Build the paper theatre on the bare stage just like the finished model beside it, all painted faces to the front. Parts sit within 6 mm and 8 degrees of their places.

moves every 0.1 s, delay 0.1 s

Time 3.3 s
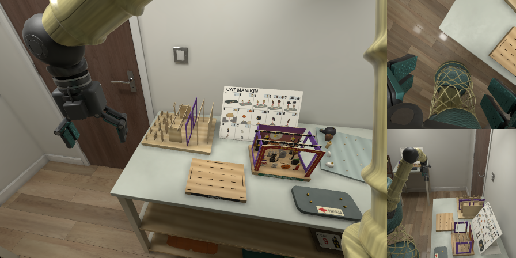C538 R440573329499600500599501517112e546466303

hold
B500500502
B500500509
B500500518
B500500528
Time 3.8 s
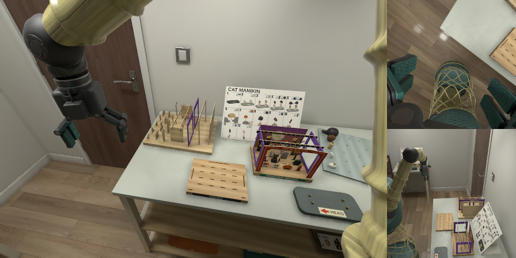C538 R440573329499600500599501517112e546466303

R498500499 B500500536
B500500544
B500500552
B500500559
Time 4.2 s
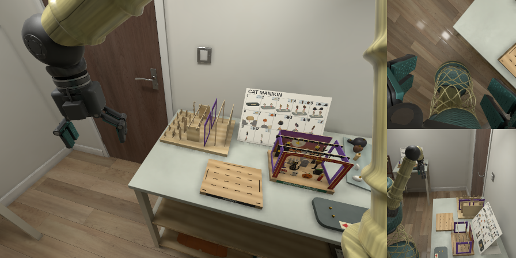C538 R440573329499600500599501517112e546466303

R499500500 B500500565
B500500571
B500500576
B500500579
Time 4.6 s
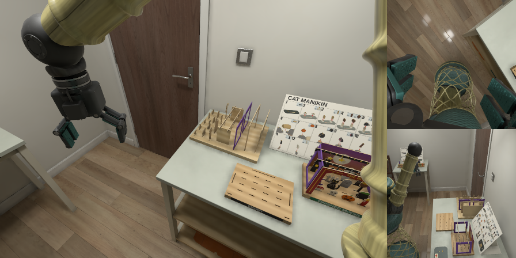C538 R440573329499600500599501517112e546466303

B500500582
R499500499 B500500582
B500500583
B500500582
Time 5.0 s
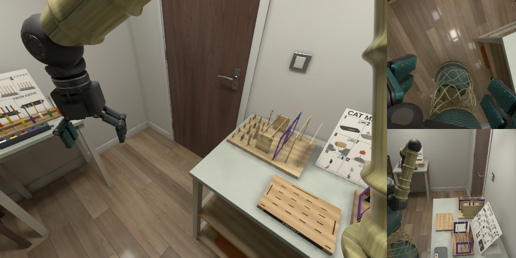C538 R439573328499600500599501517112e545466303

B500500580
B500500578
B500500574
B500500569
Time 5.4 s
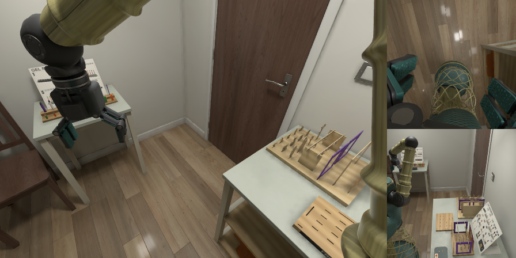C538 R439573328500600500599500517112e546466303

R501500500 B500500563
B500500555
B500500549
B500500541
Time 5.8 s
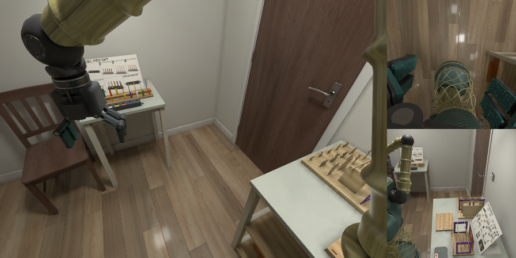C538 R440573329500600500599500517112e546466303

B500500532
R501499500 B500500524
B500500514
R502500501 B501500506
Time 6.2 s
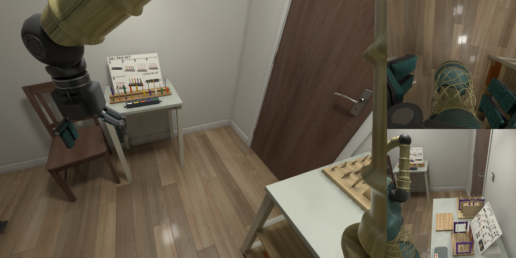C538 R440573329499600500599500517112e546466302

B505500501
B513500499
B523500499
R499501502 B531500500
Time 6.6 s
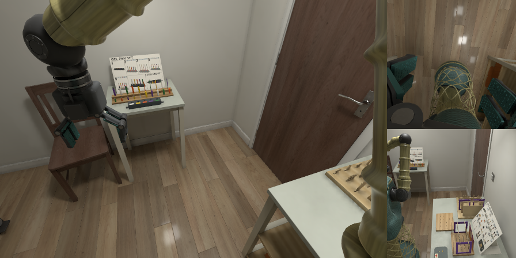C538 R440573329499600501599501517112e546466303

B539500500
B547500500
B554500500
B560500500
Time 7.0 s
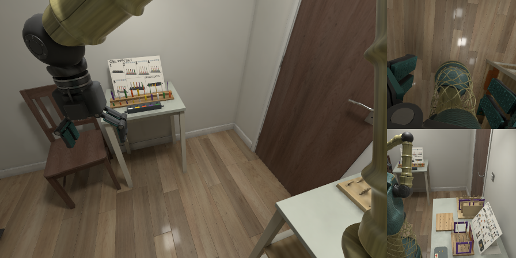C538 R440573329499600501599501517112e546466303

B564500500
B568500501
B570500501
B571500501
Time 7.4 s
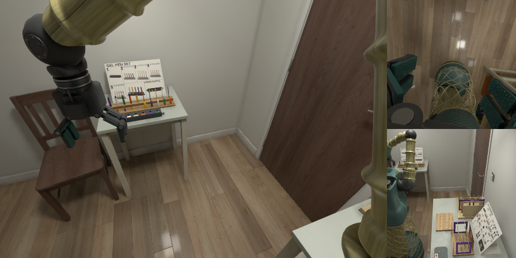C538 R440573329499600500599501517112e546466303

B570500500
B568500500
B566500500
B560500501
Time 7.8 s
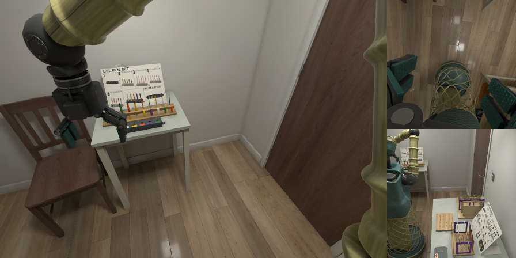C538 R440573329499600500599501517112e546466302

B556500501
B551500500
B542500500
B533500501
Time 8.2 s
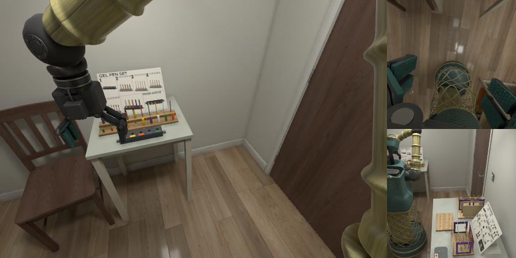C538 R440574329499600500599501517112e546466302

B526500500
B517500500
hold
B501500497
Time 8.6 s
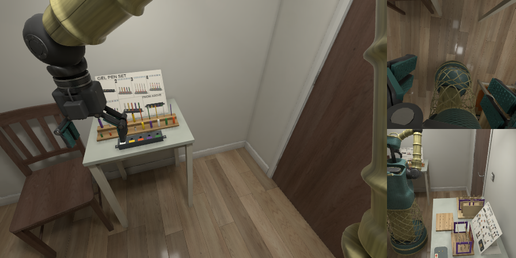C538 R440574329499600500599501517112e546466302

B500500490
B500500482
B499500474
B499500466
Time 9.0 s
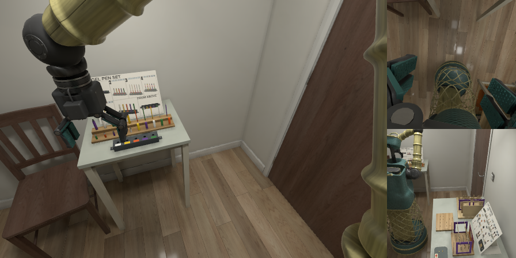C538 R440574329499600500599500517112e546466302

B500500459
R501499500 B500500453
B500500447
B500500441
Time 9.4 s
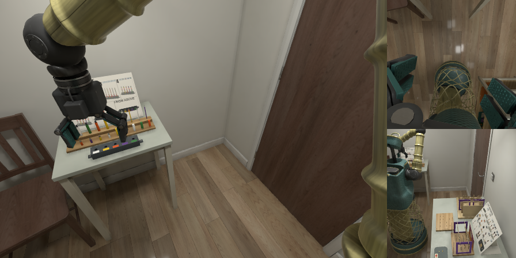C538 R440573329499600500599501517112e546466302

B500500435
B500500430
R501500500 B500500426
B500500422
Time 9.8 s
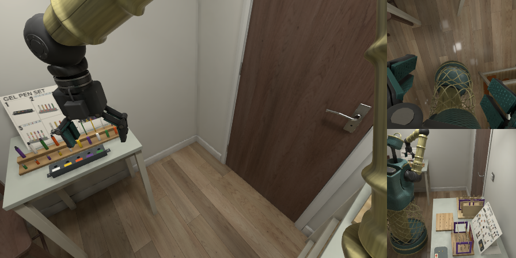C538 R440573329499600500599501517112e547466303

B500500421
B500500418
B500500417
B500500416
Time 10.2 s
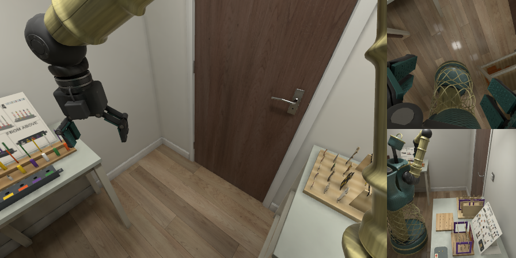C538 R440573329499600500599501517112e547466303

B500500415
B500500417
B500500419
B500500419
